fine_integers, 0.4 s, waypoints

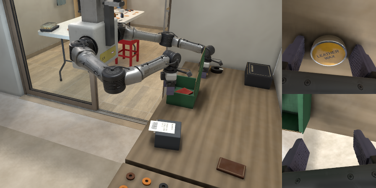R 544 -172 131, 1 0 -100, 42 -91 0, 82. L 666 372 13, 0 1 -100, 1 -100 -1, 82. Base. Camera 814 -1299 739, -31 81 -49, 93 37 3
54358,-17224,13050,30658,6831,80,8160,66565,37157,1258,-31337,-146,45,8200,0,0,0

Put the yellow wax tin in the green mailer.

54339,-17219,13044,30660,6830,78,8160,66517,37183,1253,-31331,-152,39,5101,-1,-19,1
